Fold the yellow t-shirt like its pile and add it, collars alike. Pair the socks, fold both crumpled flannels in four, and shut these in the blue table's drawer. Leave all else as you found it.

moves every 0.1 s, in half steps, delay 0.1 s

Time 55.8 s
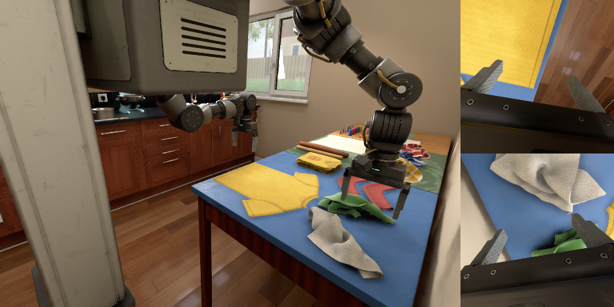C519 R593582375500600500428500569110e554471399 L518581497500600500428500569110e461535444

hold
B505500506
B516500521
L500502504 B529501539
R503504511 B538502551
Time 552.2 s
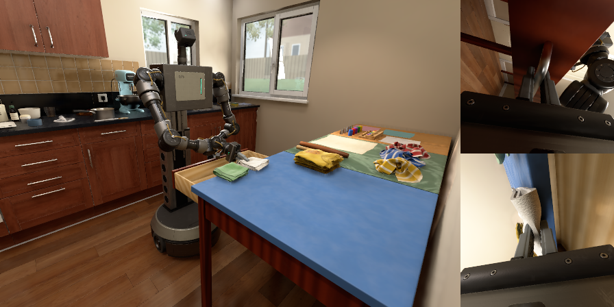C519 R525607517573530439477595519012e420582528 L481630570525510404507401492012e505594670

R498502499502500501494
hold
hold
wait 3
R499502502e507490488
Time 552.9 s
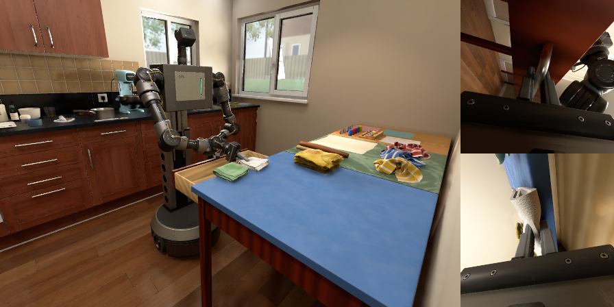C519 R525607517573530439477595520011e420582528 L481630570525510404507401492012e505595670

Re521470469
Re534454455
Re539444451
Re541442455
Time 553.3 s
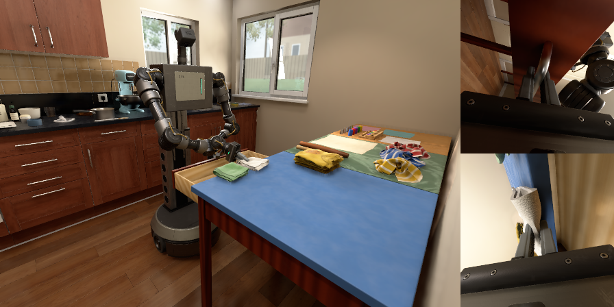C519 R525607518573530439477595520011e425575521 L481630570525510404507401492012e505594670

Re543440460
Re542438465
Re542438469
Re539440474
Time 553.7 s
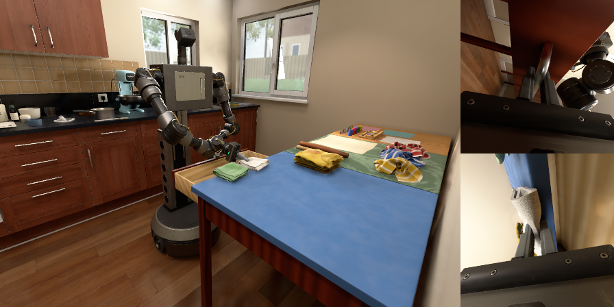C519 R525607517573530439478595519011e434563514 L481630570525510404507401492012e505595670

Re536442480
Re532444482
Re528446484
R498502499e524452487
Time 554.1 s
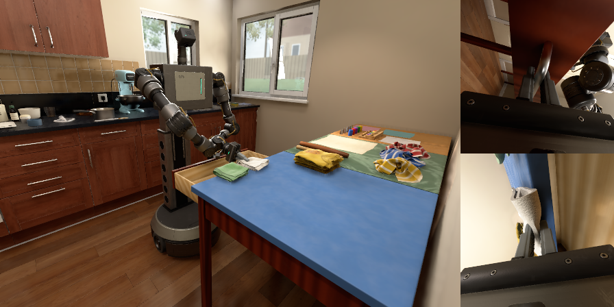C519 R525607517573530439478596519011e441551511 L481630570525510404507401492012e505595670

Re519456488
Re518460490
Re514466492
Re513470494
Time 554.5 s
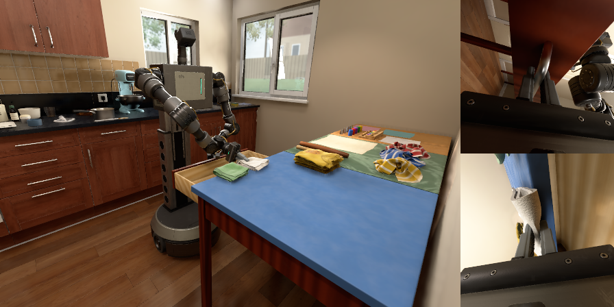C519 R525607517573530439477596519011e445542510 L481630570525510404507401492012e505595670

Re510472495
Re511476497
Re508480498
R497494501
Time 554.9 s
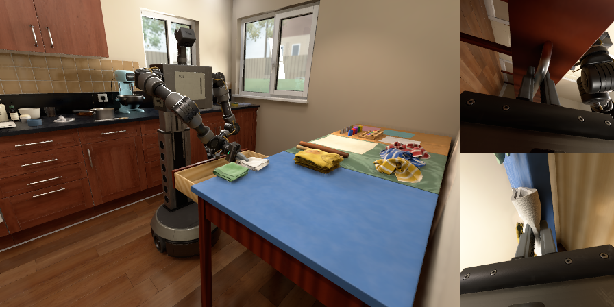C519 R525607517573530439477595519011e448537509 L481630570525510404507401492012e504594670

R496486502502500504500
R495474504504500505500
R494462506506500506500
R491456506506500506500
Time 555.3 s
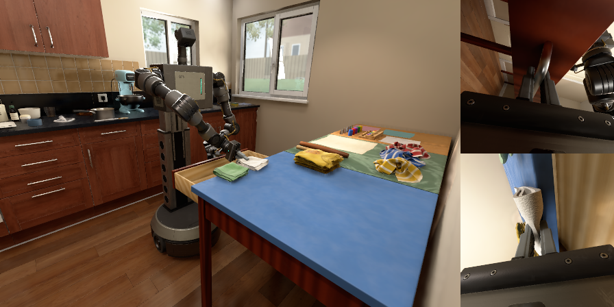C519 R525604518573533440475594521011e446535506 L481630570525510404507401492012e505594670

R490456508506500506500
R489456510504500505500
R489454510506500506500
R486452508506500506500
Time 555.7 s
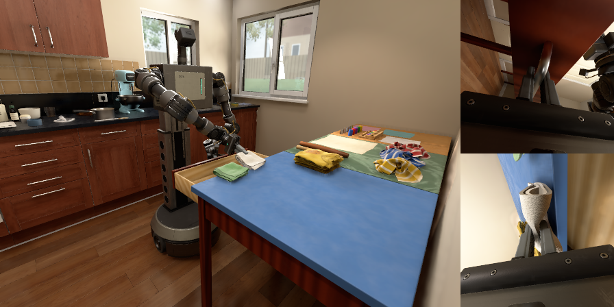C519 R523595520571538441471592525011e439536500 L481630570525510404507401492012e505594670

R482450506506500506500
R480450506506500506500
R478454505506500506500
R475462506506500506500
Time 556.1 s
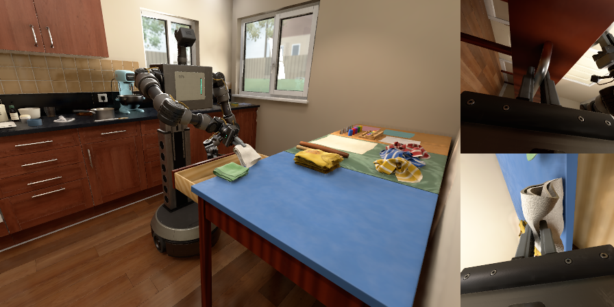C519 R519586521569545443466589529011e430543496 L481630570525510404507401492012e505594670

R474468508506500506500
R471480508505500503500e469542505
R469490512503500502500e476528502
R467496513502500501500e484508495
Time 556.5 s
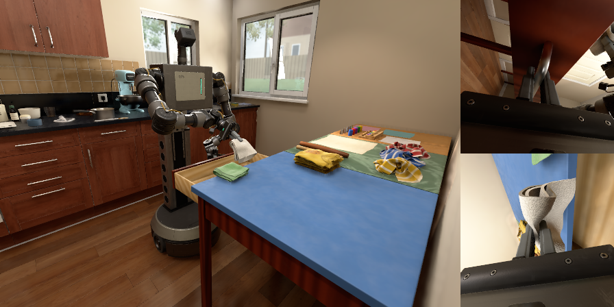C519 R514580523567549445463587532010e423551496 L481630570525510404507401492012e505595670

R462500517
R462500517
R465500516
R471500513
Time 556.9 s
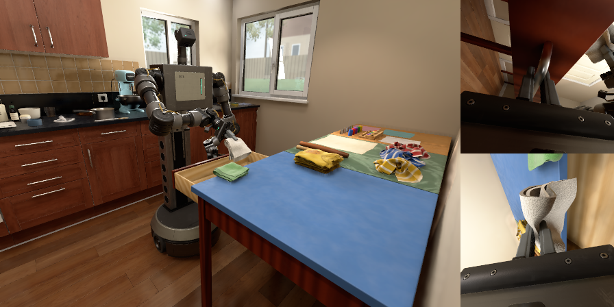C519 R507580526567550445462587532010e421550495 L481630570525510404507401492012e505595670

R478500510
R485500505
hold
hold
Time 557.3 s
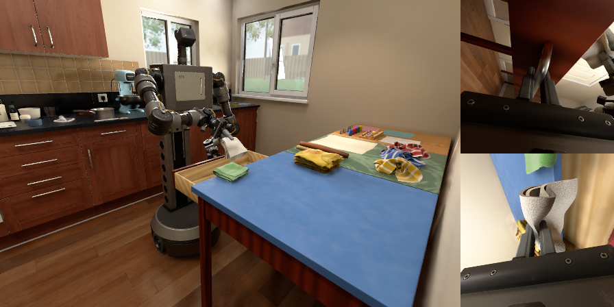C519 R503580527567550445462587532010e421550494 L481630570525510404507401492012e505595670

R500500500
hold
hold
hold
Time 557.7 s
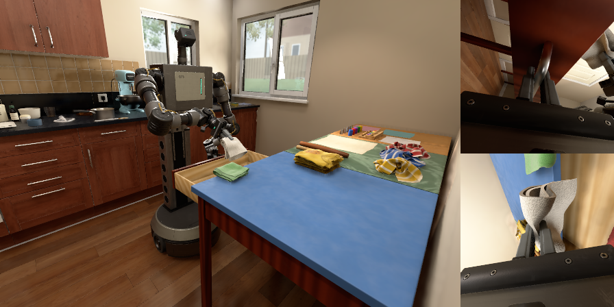C519 R503580527567550445462587533010e421550494 L481630570525510404507401492012e505595670

hold
hold
L496498502
L491498506
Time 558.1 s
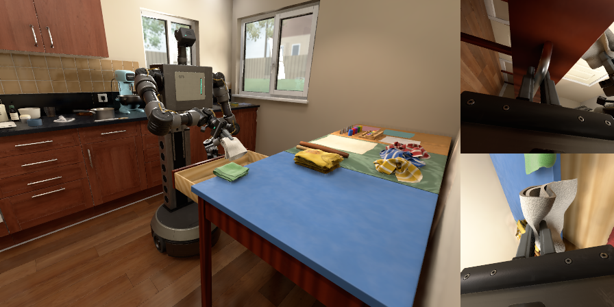C519 R503580527567550445462587533010e421550494 L481630570525510404507401492012e505595670

L489498510
L486498512e491500515
L486498512e490500517
L486498512e491500515
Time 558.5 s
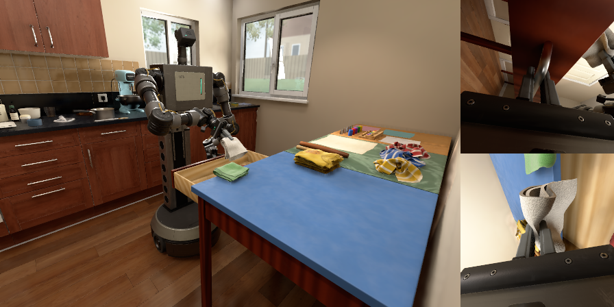C519 R503580527567550445462587533010e421550494 L479630571525510404507401492012e503595672

L488498512e492500514
L488498512e492500514
L488498512e492500514
L487498511e492500514
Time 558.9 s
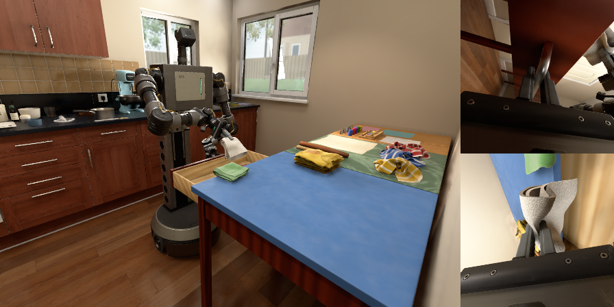C519 R503580527567550445462587533010e421550494 L478630573525510404507401492012e501595674

L487498511e492500514
L486498512e492500514
L486498512e492498514
L487498511e492498514
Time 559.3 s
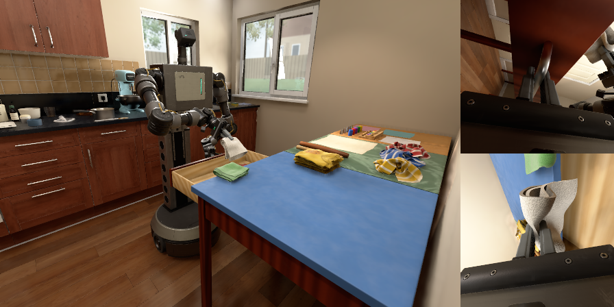C519 R503580527567550445462587533010e421550494 L476630575525509404507401492012e499595677

L488498512e492498514
L487498511e492500514
L486498512
L486498512
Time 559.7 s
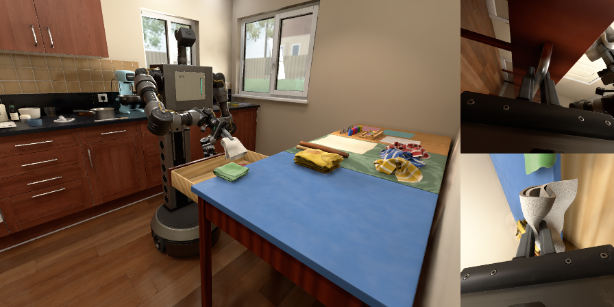C519 R503580527567550445462587533010e421550494 L474630577525509404506401492012e497595679

L486498512
L488498512
L488498512
L488498512
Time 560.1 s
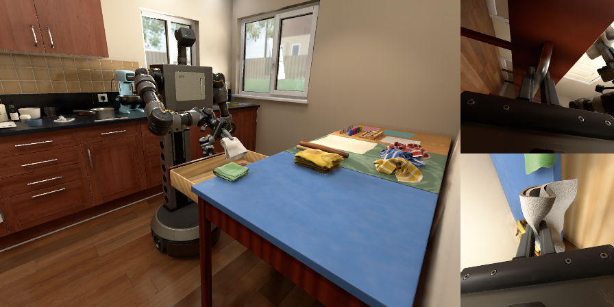C519 R503580527567550445462587533010e421550494 L472630578525509404506401492012e496595680

L487498511
L487498511
L489498510
hold
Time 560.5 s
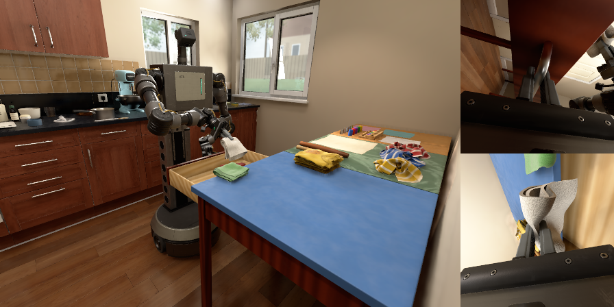C519 R503580527567550445462587533010e421550494 L471630580525509404506401492012e495595681

hold
hold
R499508502
R499518502
R500528500
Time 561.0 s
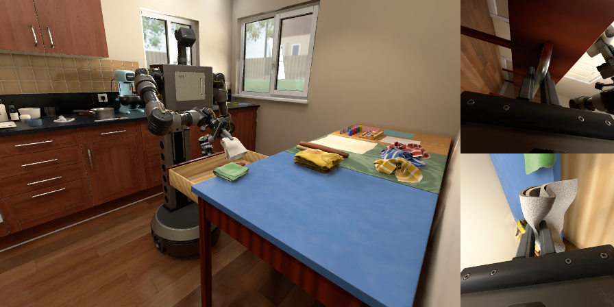C519 R503581527567550445462587533010e421549494 L471630580525509404506401492012e495595681

R500536500499500497500
R500540500
R500542500499500497500
R499542502498500499500
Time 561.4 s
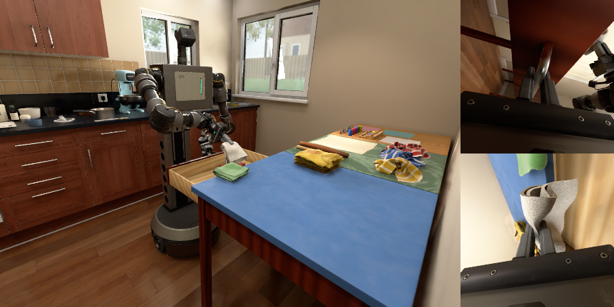C519 R504588527568548445464588532010e426544494 L471630580525509404506401492012e495595681

R498540499
R503540495
R505540491
R510538487
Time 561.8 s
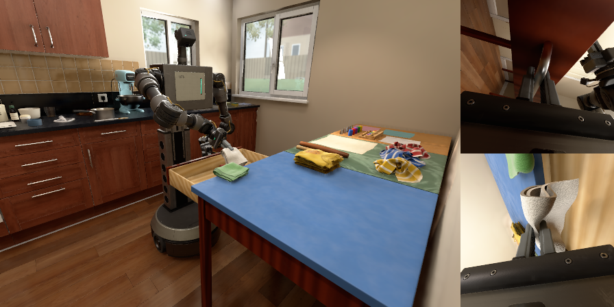C519 R504597526568547444464588531010e431540496 L471630580525509404506401492012e495595681

R514538485
R512538484
R510536487
R503536495503500502500
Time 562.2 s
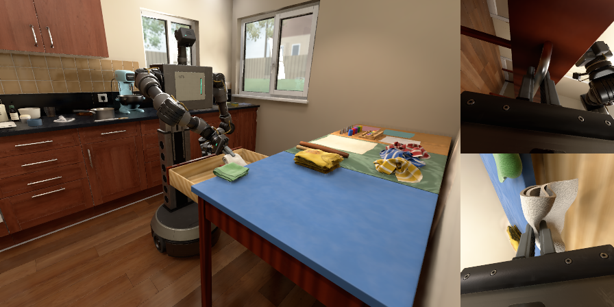C519 R507604523568547444464588531010e435538498 L471630580525509404506401492012e495595681

R495536504506500506500
R485536514509500508500
R476534520510500511500
R474536524512500512500
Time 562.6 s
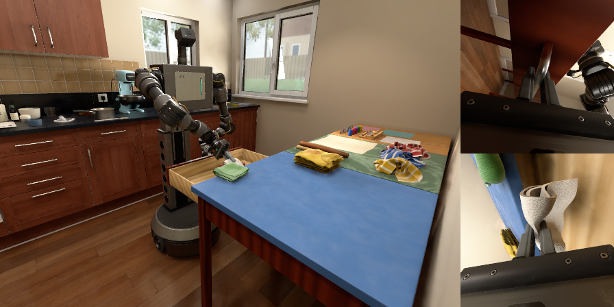C519 R506612524566552446461585535010e432544498 L471630580525510404507401492012e495595681

R473536526513500513500
R473534526515500514500
R472534527516500517500
R472534527516500517500
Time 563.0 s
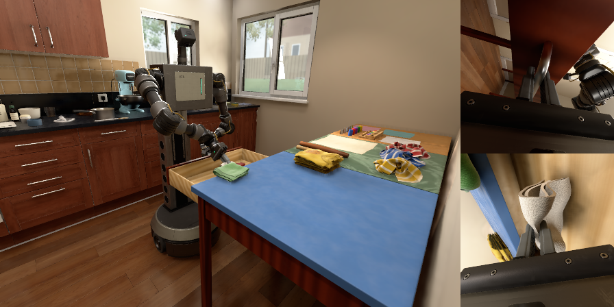C519 R501619529561563451453578542010e422556500 L471630580525510404507401492012e495595681

R473532526516500517500
R474532524516500517500
R474530524516500517500
R474530524517500518500
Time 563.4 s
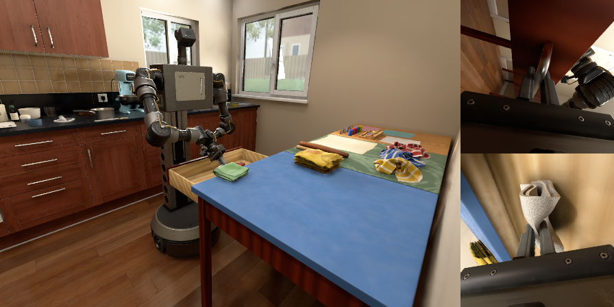C519 R496625534553574459445567550009e410572507 L471630580525510404507401492012e495595681

R478526522519500519500
R481524519517500518500
R482520515514502515500
R486514508512502512500
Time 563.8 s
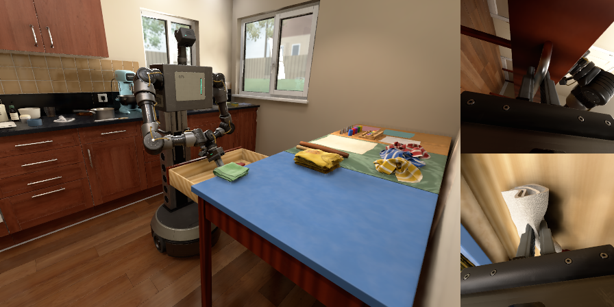C519 R492630538543584468437553557009e400588525 L471630580525510404507401492012e495595681

R489512507508500510500
R495506504506500506500
hold
hold
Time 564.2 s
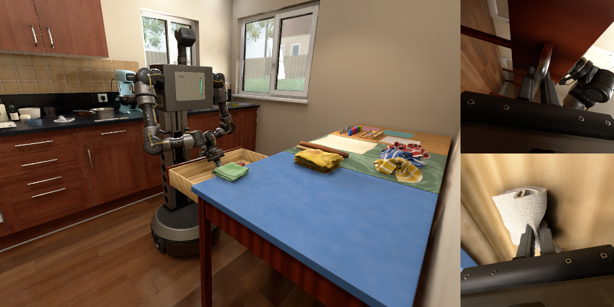C519 R490632540539588473435547559009e398592533 L471630580525510404507401492012e495595681

hold
hold
R499500502500500500523
hold
hold
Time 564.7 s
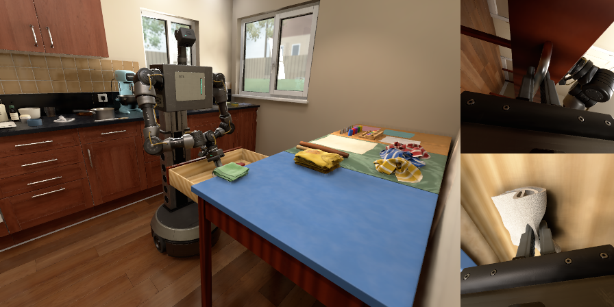C519 R490632540539588473435547559017e398591532 L471630580525510404507401492012e495595681

hold
hold
R498498499
hold
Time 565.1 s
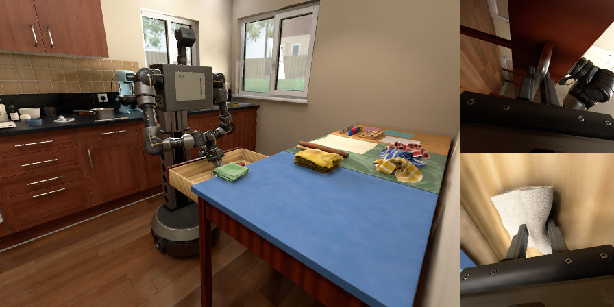C519 R490632540538588473435547560032e398592533 L471630580525510404507401492012e495595681

hold
hold
R495494504
R492488509
R487478513
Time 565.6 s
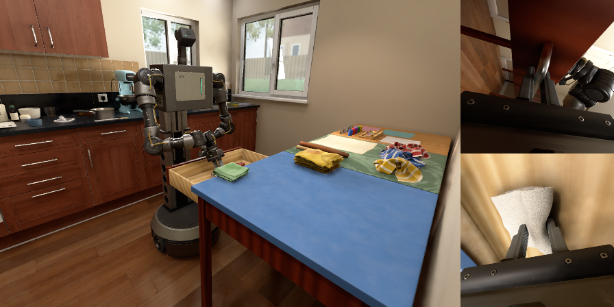C519 R489632540538588473435547560032e398592534 L470630580525510404507401492012e495595681

R482472515
R483468513
R485468510
R489468503498500499500
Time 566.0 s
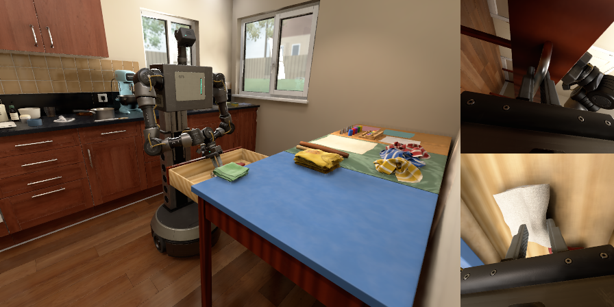C519 R487626543539588473435547560032e395596543 L470630580525510404507401492012e495595681

R493466500498500496500
R496464495496500495500
R497464493494502494500
R497464493494502494500
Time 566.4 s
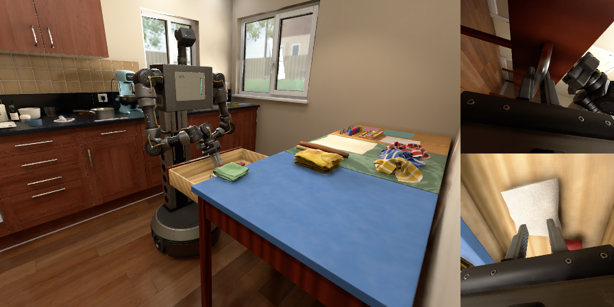C519 R485620542541587472436549559032e395597548 L470630580525510404507401492012e495595681

R497464493494500494500
R496464495494500494500
R496470495494500494500
R496476495
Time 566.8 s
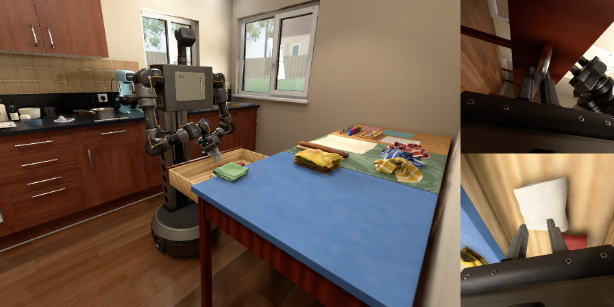C519 R485613541544584468438554557032e394597548 L470630580525510404507401492012e495595681

R498484496
R498490499498500499500
R498496499
hold
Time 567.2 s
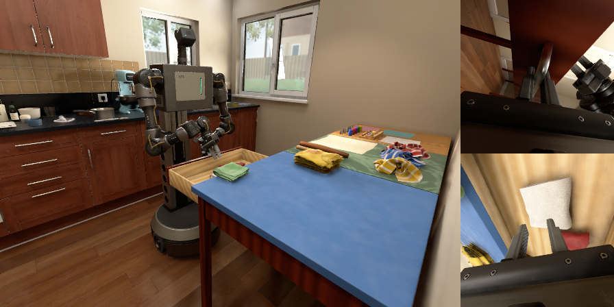C519 R484610541545583467439556556032e395597548 L470630580525510404507401492012e495595681

hold
hold
R495494490497502498538
R488488477492504493500
R483480459487506490500
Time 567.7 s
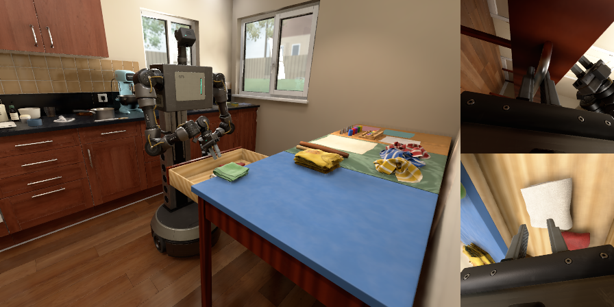C519 R484609539545582465440557556045e393596545 L470630580525510404507401492012e495595681

R480476448484508488500
R483478443483508485500
R486480442482508484500
R489484442482508484500
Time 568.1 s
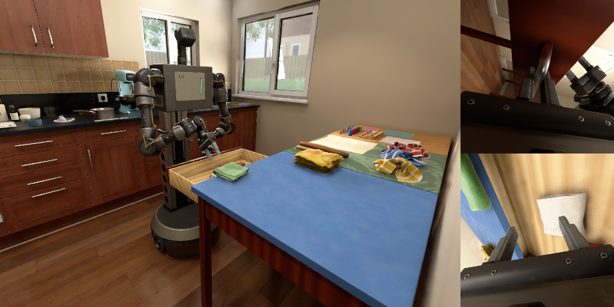C519 R481605529550573454448568552070e390590526 L470630580525510404507401492012e495595681

R492488444481510486500
R495490446482510487500
R499492448483510485500
R502496450483506485500
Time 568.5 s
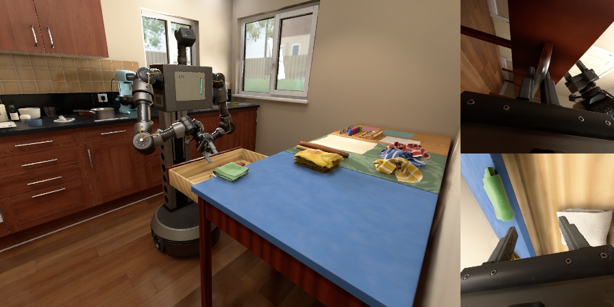C519 R479603518554561442459579545070e395578508 L470630580525510404507401492012e495595681

R507500450482504484500e553416427
R511506451482502484500e566406433
R514510450483502485500e576406448
R516514454485502486500e575418468
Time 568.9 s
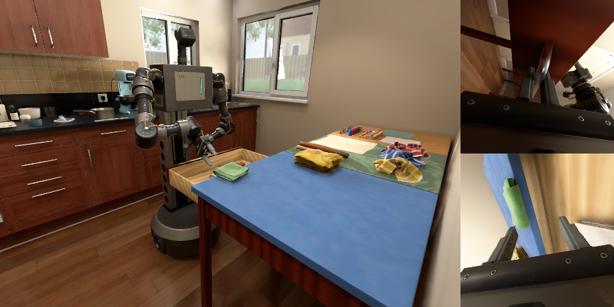C519 R481603509559546434469589535070e407560495 L470630580525510404507401492012e495595681

R515514460487502487500e571432482
R511512470489500491500e555452494
R508508479494500494500e540466499
R505504489497500498500
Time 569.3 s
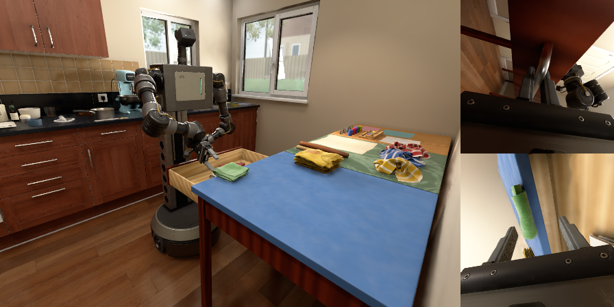C519 R484605501562535430477594526070e419549493 L470630580525510404507401492012e495595681

hold
hold
hold
R503500495
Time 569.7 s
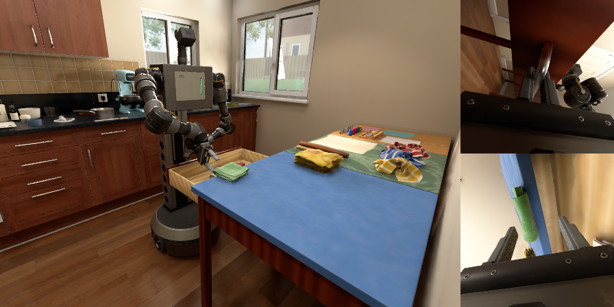C519 R484606500562534429477594525070e420548493 L470630580525510404507401492012e495595681

R509500489e520478498
R518500483e534460497
R521502480
R523502474
